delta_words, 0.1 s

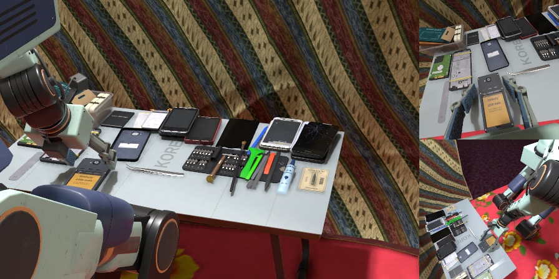R -245 610 1062, 14 78 61, 98 -1 -22, 73. Camera 644, -1 48 88, 100 2 0

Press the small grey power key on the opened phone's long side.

R left 2 up 35 near 14 tipaway 0
